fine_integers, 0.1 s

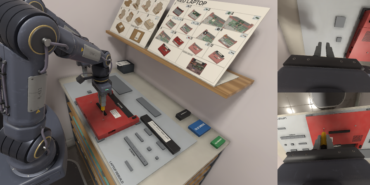R 365 -83 159, 0 0 -100, -1 100 0, 16. L 420 322 103, 0 0 -100, 0 -100 0, 15. Base. Camera 134 -632 620, 53 64 -55, 81 -58 10
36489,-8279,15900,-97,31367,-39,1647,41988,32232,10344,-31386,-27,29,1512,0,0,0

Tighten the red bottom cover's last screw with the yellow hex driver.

36516,-8324,15497,-91,31366,-40,14,41979,32239,10344,-31386,-28,8,1513,-4,-6,-1
